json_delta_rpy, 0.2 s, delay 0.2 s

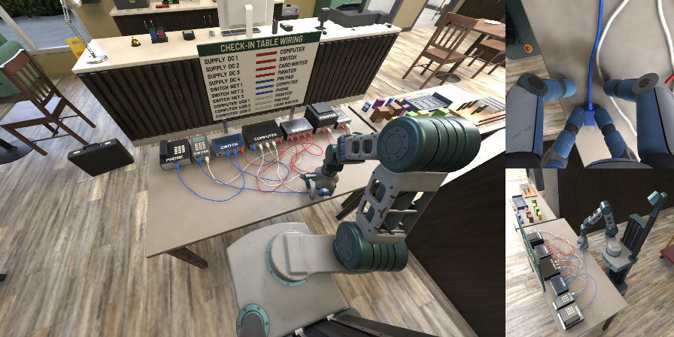R 285 -258 19, 0 -1 -100, 55 -84 1, 40, tips 0 -37 158, 37 0 157, 0 22 159, -21 0 159. Base. Head -17 54. Camera 10 141 720, 56 -17 -81, -30 -95 0

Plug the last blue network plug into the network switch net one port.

{"arm": {"position": {"x": 0.4, "y": 0.4, "z": 11.0}, "grip": 0.16, "middle": {"middle_x": 0.0, "middle_y": -1.0, "middle_z": -0.4}}}
